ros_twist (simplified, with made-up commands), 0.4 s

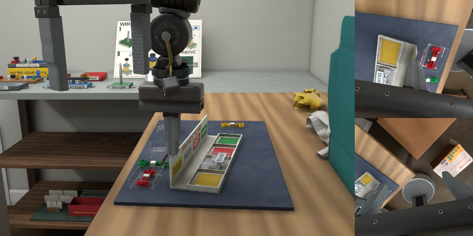R 628 -81 1067, 0 0 -100, 0 -100 0, 110. L 521 160 881, -1 0 -100, -89 -46 0, 0. Camera 987 -378 1138, -62 74 -27, 77 64 -2

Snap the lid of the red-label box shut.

right_twist: {linear: {x: 0.000, y: 0.000, z: 0.000}, angular: {x: 0.00, y: 0.00, z: 0.00}}
right_gripper: {position: 0.110}
left_twist: {linear: {x: -0.097, y: -0.050, z: -0.037}, angular: {x: 0.00, y: 0.00, z: 0.00}}
left_gripper: {position: 0.000}
